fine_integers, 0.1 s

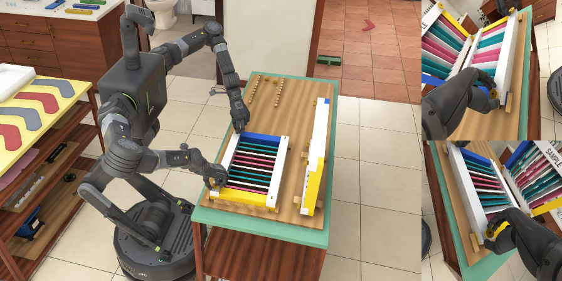R 385 -190 77, 0 0 -100, 74 67 0, 28, tips 15 25 124, 24 68 125, 6 69 125, -10 39 64, -22 39 58. L 384 191 79, 0 0 -100, -60 80 0, 28, tips 15 -25 124, 24 -68 125, 7 -68 125, -10 -39 64, -21 -39 58. Base. Camera 697 -1221 1171, -23 74 -63, 96 28 -3
38529,-18956,7729,12789,28664,-57,2830,1473,2516,12410,2390,6840,12520,589,6851,12529,-1017,3941,6384,-2185,3911,5787,38370,19127,7878,10013,-29747,-52,2799,1547,-2533,12432,2408,-6850,12529,690,-6813,12531,-986,-3939,6361,-2121,-3918,5838,0,0,0

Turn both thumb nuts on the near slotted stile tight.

38567,-18917,7761,9853,29800,-61,2850,1492,2525,12411,2384,6786,12534,587,6883,12524,-1017,3941,6584,-2085,3911,5987,38495,19213,7893,13075,-28554,86,2783,1559,-2510,12434,2406,-6857,12528,685,-6767,12523,-986,-3939,6561,-2080,-3922,5862,1,0,-1
